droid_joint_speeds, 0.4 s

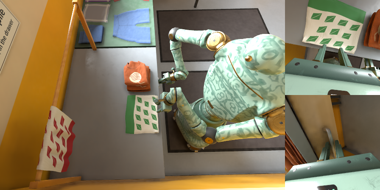R joints 48 61 -119 114 -1 -99 77, 332 -371 721, 76 -31 -57, -53 22 -82, 18. L joints 55 -9 -60 89 67 -127 90, 469 -113 910, 35 -13 -93, -38 -93 -1, 40. Torso joints 312. Base. Camera 695 180 1896, -15 -38 -91, -92 39 -1

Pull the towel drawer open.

[0.01, 0.00, 0.00, -0.01, 0.01, 0.02, -0.02, 0.96, 0.00, 0.00, 0.00, 0.00, 0.00, 0.00, 0.00, 0.63, 0.000, 0.000, 0.000, 0.000]
